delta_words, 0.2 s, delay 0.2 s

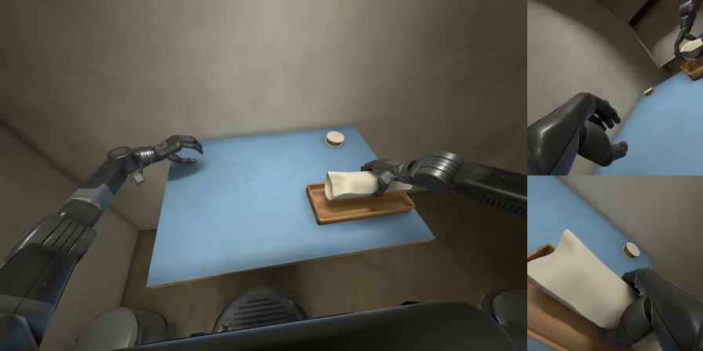R 351 518 378, -1 100 2, -17 -2 99, 62, tips 16 7 124, 21 85 125, 4 84 125, -12 85 122, -28 86 109. L -250 511 508, 63 71 32, -61 71 -35, 31, tips 15 -24 124, 21 -70 125, 4 -70 125, -13 -69 121, -27 -72 109. Base. Head -7 50. Camera 614, 0 78 63, 100 0 0

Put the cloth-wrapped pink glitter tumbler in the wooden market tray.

R left 2 up 1 close 15t499520498i500489500m500494499r500498500l501498500 L right 0 tipaway 0 close 1t500500500i500500500r500500501l500500500 B500500500 E500500
